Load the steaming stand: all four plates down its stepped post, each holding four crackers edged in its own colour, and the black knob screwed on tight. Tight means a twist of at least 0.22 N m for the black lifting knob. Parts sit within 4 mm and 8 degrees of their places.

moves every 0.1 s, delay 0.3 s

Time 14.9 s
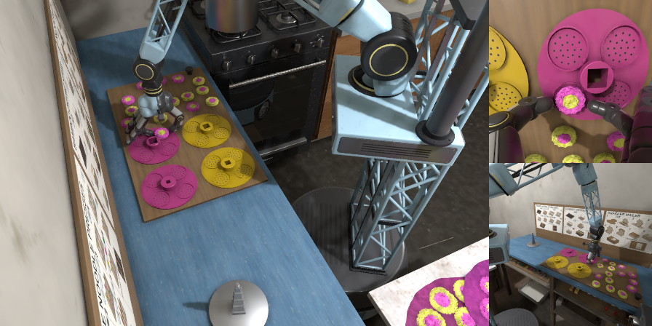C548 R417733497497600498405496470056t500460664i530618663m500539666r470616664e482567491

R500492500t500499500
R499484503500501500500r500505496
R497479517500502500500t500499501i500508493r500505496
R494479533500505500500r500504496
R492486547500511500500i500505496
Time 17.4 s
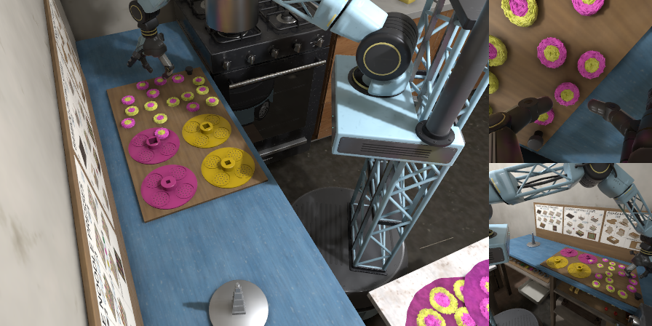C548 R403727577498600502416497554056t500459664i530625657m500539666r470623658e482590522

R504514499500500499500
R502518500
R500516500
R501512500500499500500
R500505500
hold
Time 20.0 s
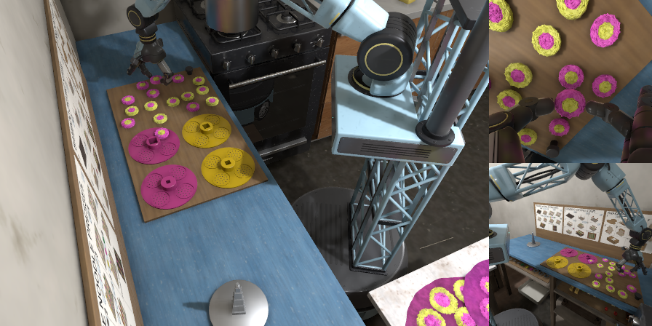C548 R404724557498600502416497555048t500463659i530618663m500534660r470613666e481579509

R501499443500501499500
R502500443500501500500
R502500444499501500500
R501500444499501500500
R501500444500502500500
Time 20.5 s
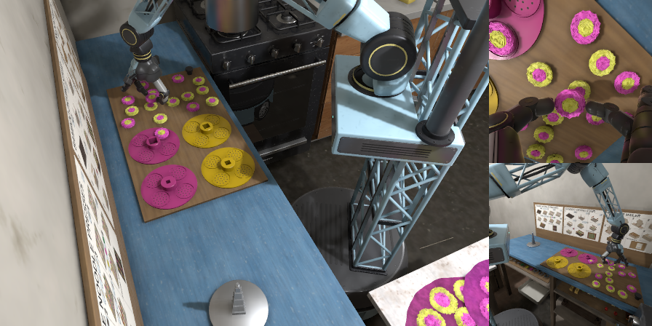C548 R405724527498600502418497557048t500463659i530618663m500534660r470613666e480571491

R501499443
R502500444500501500500
R502501445500501500500
R501503447500501500500e501499461
R500503453500501500500e501501465
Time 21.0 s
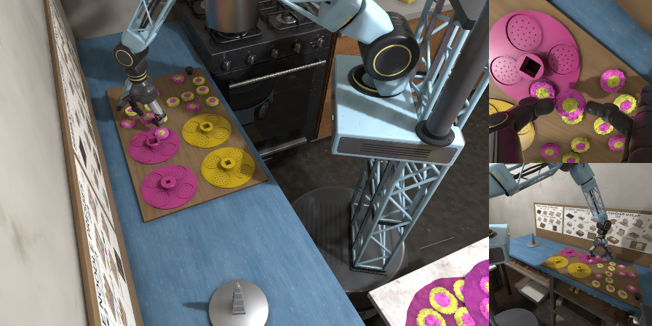C548 R405724495497600502419496559048t500463659i530618663m500534660r470613666e480567473

R501505461e500503474
R501506474
R501506483
R500503492
R500501498
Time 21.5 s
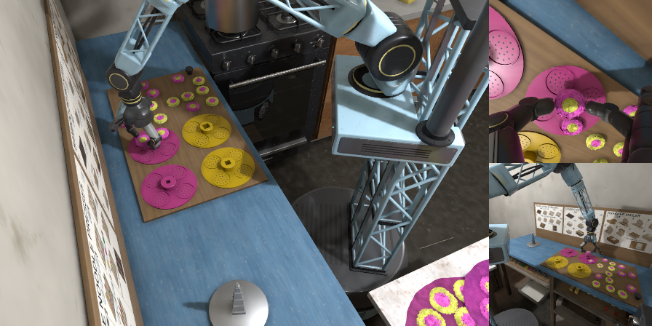C548 R406726473497600503420496560048t500463659i530618663m500534660r470613666e481568457

hold
hold
R501503499
R502507498
R503512497
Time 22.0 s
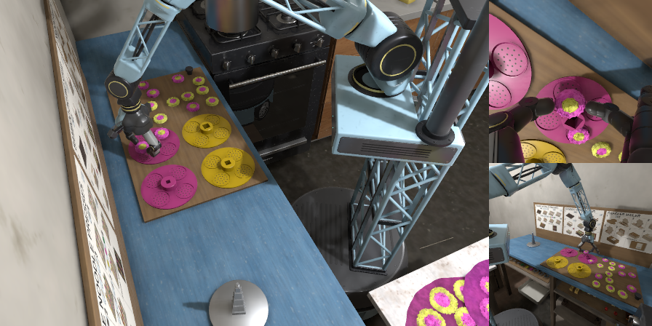C548 R406727471497600502420496560048t500463659i530618663m500534660r470613666e480569456

R502514498
R501513499500500501500
R500510500m500498500
Rt500501500m500499500
Rt500500501m500501500
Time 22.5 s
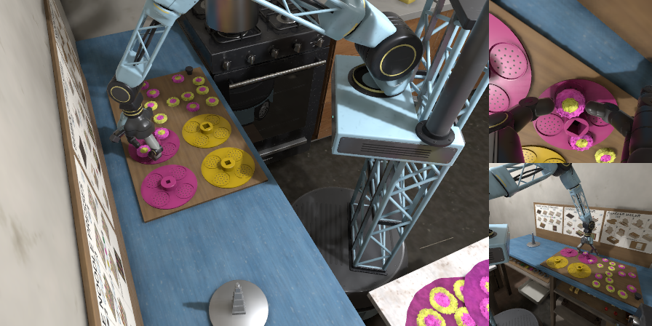C548 R407733470497600502420496560048t500463659i530618663m500534660r470613666e479572456

R500498500t500499501
Rt500498502m500501501
R500498500t500498503m500501502
R500498500t500497504m500503504
Rt500499502i500503497m500503505r500505496
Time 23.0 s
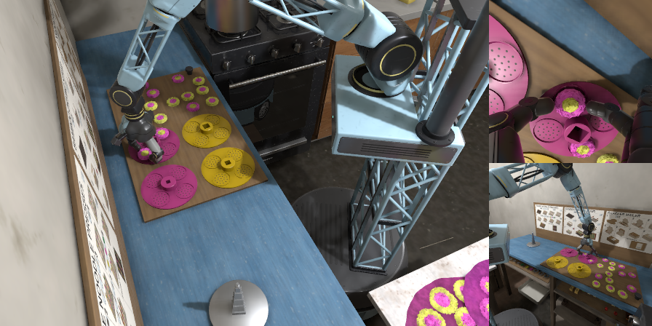C548 R407734470496600502420496560050t500462660i530618663m500535661r470613666e478572456

Ri500505496r500508494
Rr500509493
hold
R500498500t500500499i500505496r500504497
R500493500t500499500
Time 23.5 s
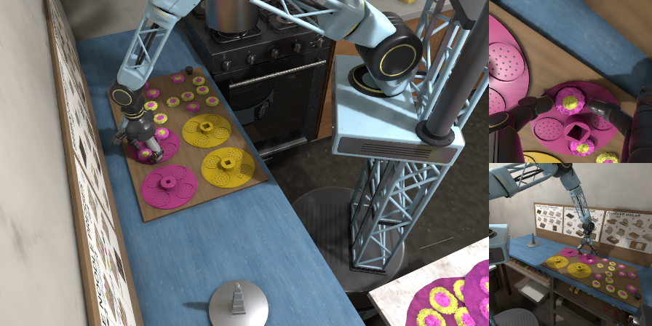C548 R407733470496600502420496560056t500460664i530620661m500539666r470620660e478572456

R500486503
R496480513
R490479525
R483485538500498499500
R481493547500496499500
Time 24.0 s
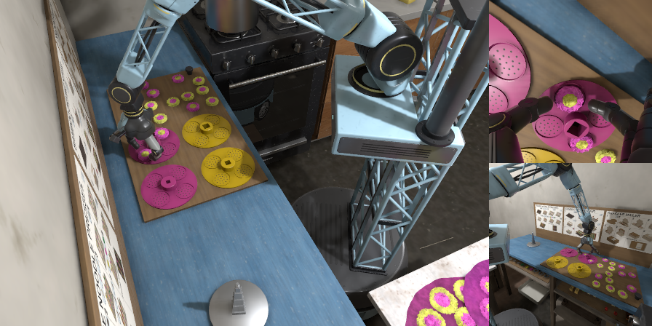C548 R407729470496600502420496560056t500459664i530624657m500539666r470625657e480569457

R479498552500495499500
R479499552499496500500
R479500551499496500500
R479501551500495500500
R479501552500495500500
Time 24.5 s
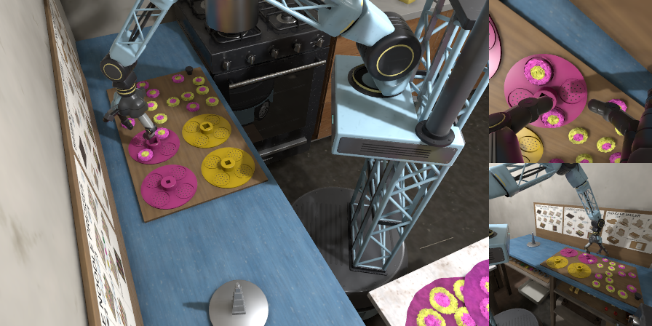C548 R396724495498600502417497555056t500459664i530624657m500539666r470624657e477573472

R479501551500495500500
R481503547500496500500
R484505539500497500500
R488505528
R492505518
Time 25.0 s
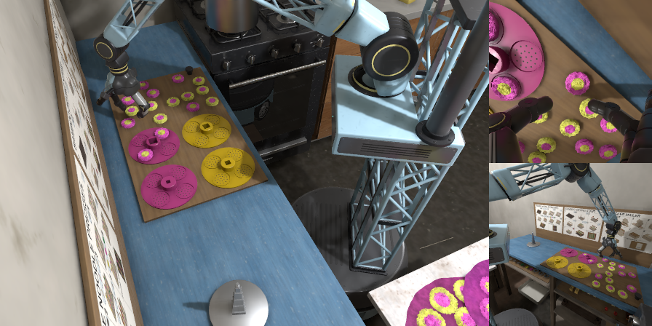C548 R386725521499600501412498548056t500459664i530624657m500539666r470624657e473585490

R497503508
hold
hold
hold
R501504499
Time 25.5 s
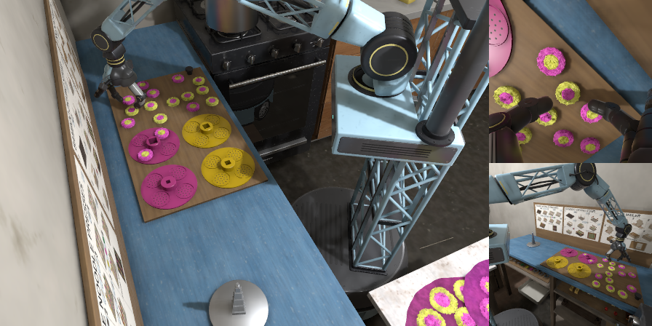C548 R382727530499600501412498547056t500459664i530624657m500539666r470624657e472591495

R502509498500499500500
R502514497
R501517499
R500516500500500501500
R500512500
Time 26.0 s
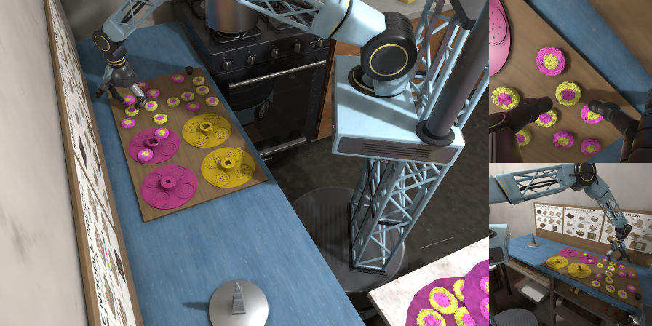C548 R383730529499600501411498546056t500459664i530624657m500539666r470624657e471592495

R500505500
hold
R500502500
hold
Rt500502498m500498498
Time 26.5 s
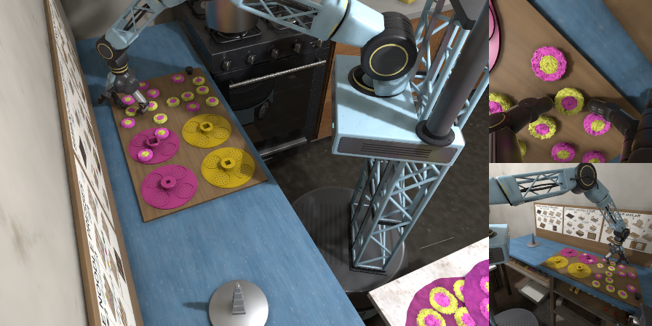C548 R383734529498600501411498546056t500460663i530624657m500539666r470624657e470595496

R500504500t500505495m500495494
R500506500t500505495
R500507500m500496496
R500506500t500499502m500500501
Rt500498505i500497503m500499501r500498502
Rt500499505i500495504m500497499r500496503
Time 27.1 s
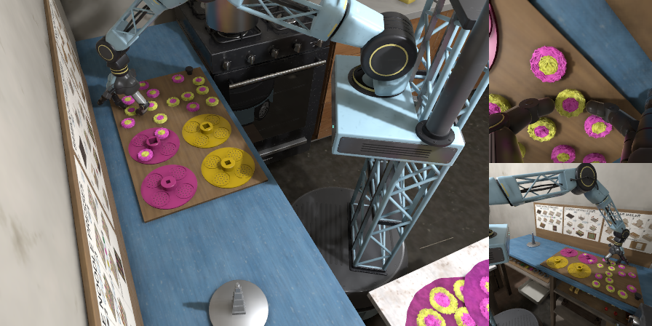C548 R383736529498600501411498546048t500464658i530624657m500535660r470624657e470596496

R500503500t500500502i500495504m500497498r500495504
R500503500i500496503
R500498500t500501500i500494504r500494504
R501490500r500494504
R504479500t500502499i500496503r500495504
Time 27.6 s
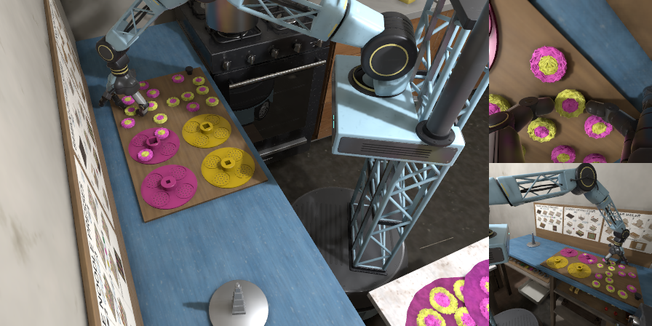C548 R383736529498600501411498546048t500463660i530619662m500534660r470620661e470596496

R511471498500499500500
R526474496500496500500
R541483493500494500500
R550491492500492500500
R553496491500491500500
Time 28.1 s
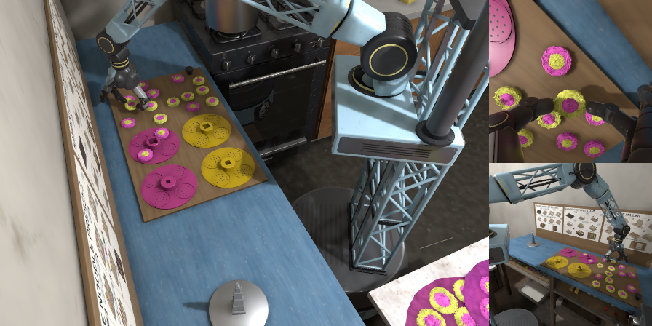C548 R390726528497600501410497543048t500463660i530614666m500534660r470613666e474585495

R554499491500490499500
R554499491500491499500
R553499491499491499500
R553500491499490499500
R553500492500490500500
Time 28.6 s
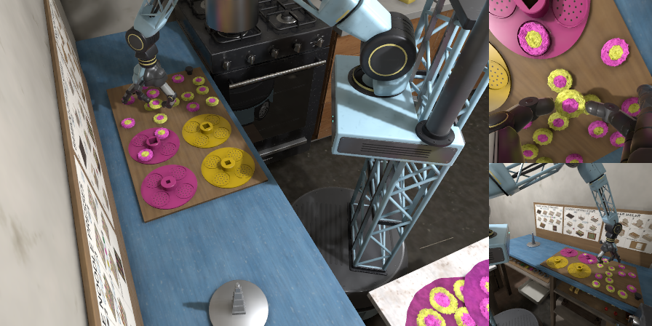C548 R418724523496600501404496528048t500463660i530614666m500534660r470613666e485565496

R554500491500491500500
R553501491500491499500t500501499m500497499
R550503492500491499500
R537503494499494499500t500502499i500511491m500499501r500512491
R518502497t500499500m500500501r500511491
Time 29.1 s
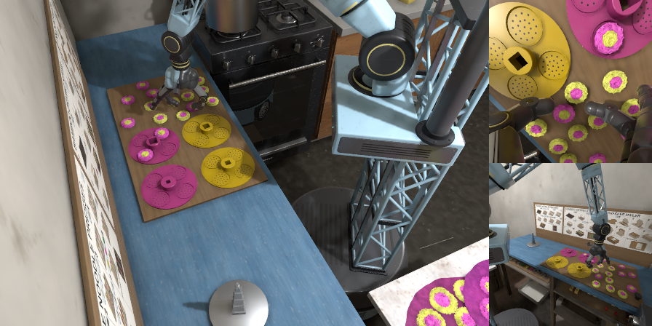C548 R443724519495600501401495512045t500464659i530614666m500532659r470613666e496552500

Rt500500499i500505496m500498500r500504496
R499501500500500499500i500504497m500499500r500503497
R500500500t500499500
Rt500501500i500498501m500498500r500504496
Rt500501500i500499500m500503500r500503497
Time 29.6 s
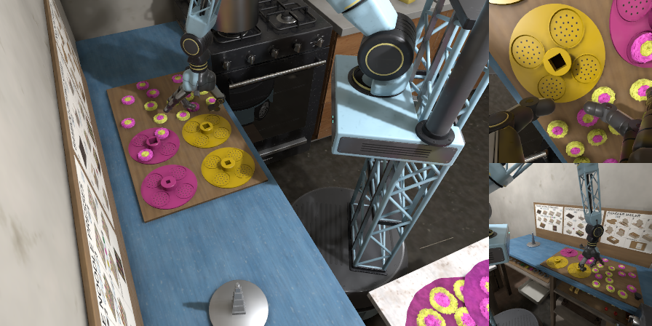C548 R452725517496600500400496507042t500464658i530623658m500530660r470618663e499550502

R500500504t500497504i500501499m500507504r500503497
R499500511t500495505m500509506r500506495
R498499522t500496504
R496499532
R496499541500499500500
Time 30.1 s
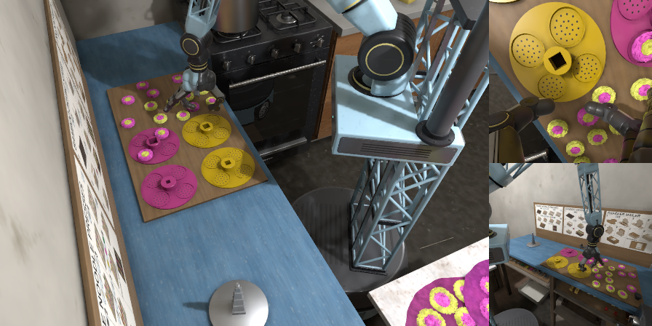C548 R452725520496600500400496507053t500461662i530625657m500537665r470621661e499550503

R495499548500499499500r500501499
R495499552
R495500552500499499500
R496502547t500499500
R496504541r500502498
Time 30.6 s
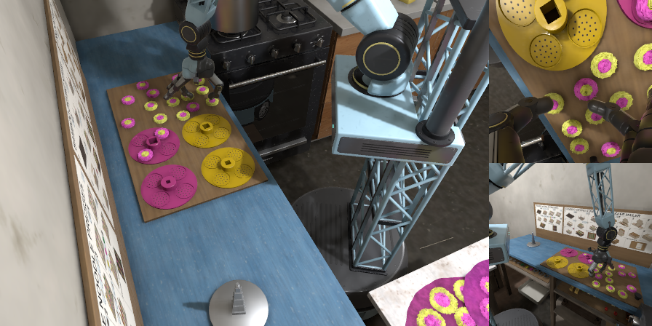C548 R450724544497600500400497505055t500460663i530625657m500538666r470623658e502554516

R496504531
R498504521
R499503510
hold
hold
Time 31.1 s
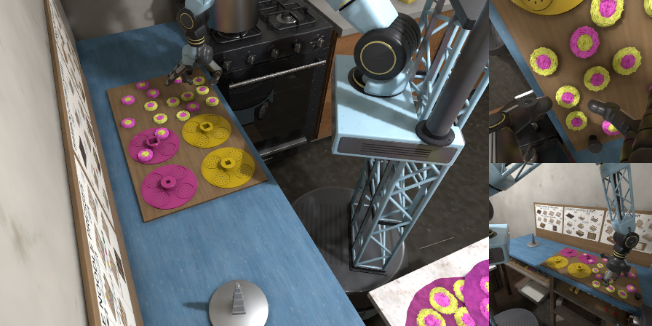C548 R448726560498600499400498504056t500459664i530625657m500538666r470623659e504560528

hold
R502504499
R504509499
R504515499
R502518500
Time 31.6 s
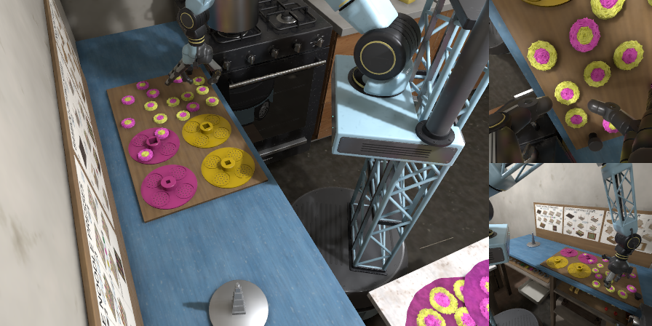C548 R449728561498600500400498505056t500459664i530625657m500538666r470623659e503561528

R500516500501500500500
R500511500
R500505499
hold
Rt500500501
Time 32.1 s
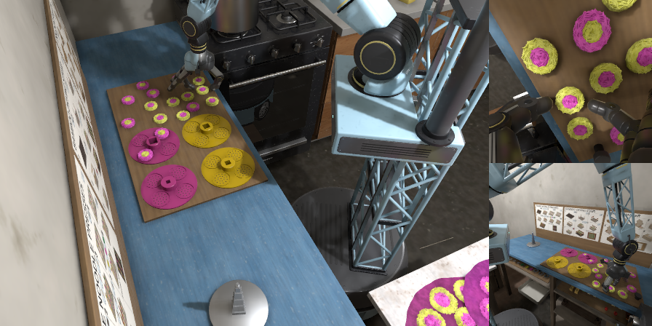C548 R449735561498600501400498505056t500460663i530625657m500538666r470623659e500566529

hold
R500502500t500502498m500498497r500502498
R500504500t500505495m500495494
R500507500m500495495
R500507500m500496497
R500506501t500499503i500499501m500499500
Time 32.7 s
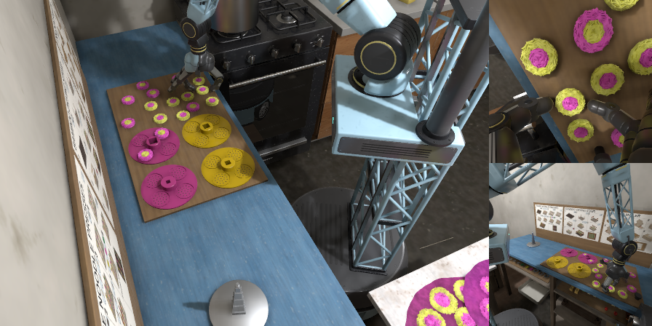C548 R449736561498600501400498505049t500463660i530625657m500535661r470622659e500566529

Rt500498505i500495504r500500499
Ri500494505r500498501
R500503500t500501502i500493506m500496499r500498501
R500502500i500494505r500501499
R500497500t500501500i500495504r500503498
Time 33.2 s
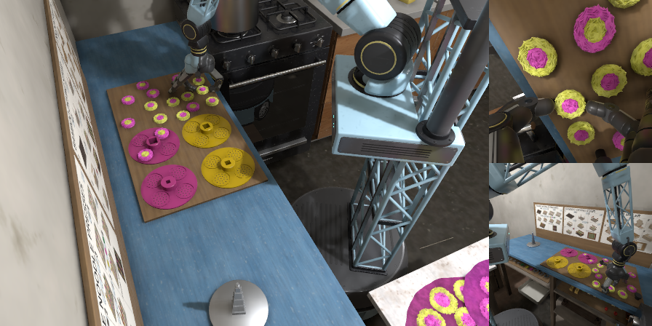C548 R449736561499600501400499505049t500463659i530620661m500535661r470617664e499567530

R500490499m500497499r500503498
R502479496i500498501
R504472489500499500500
R510475474500497500500
R515483459500495500500
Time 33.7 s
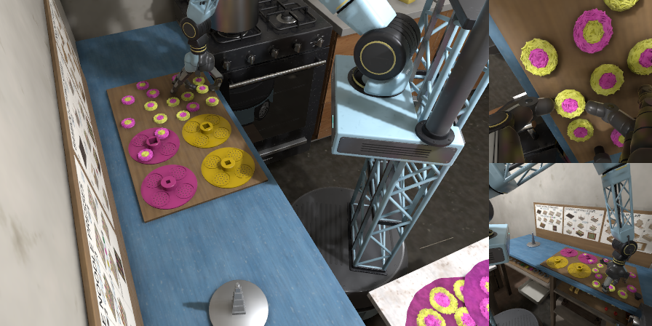C548 R450732560498600501400498505048t500462660i530614665m500533661r470618663e501563528

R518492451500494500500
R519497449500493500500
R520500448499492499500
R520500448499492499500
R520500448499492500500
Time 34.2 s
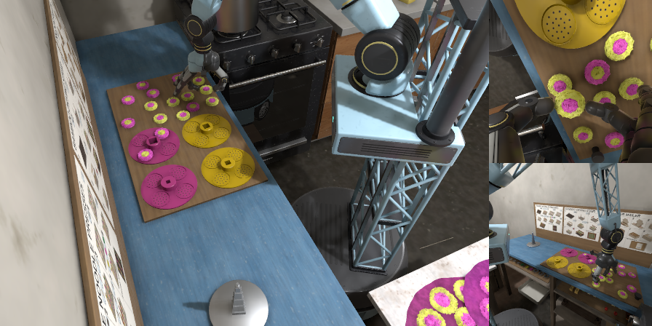C548 R458724537497600501400497494048t500462660i530614665m500533660r470617663e505551517

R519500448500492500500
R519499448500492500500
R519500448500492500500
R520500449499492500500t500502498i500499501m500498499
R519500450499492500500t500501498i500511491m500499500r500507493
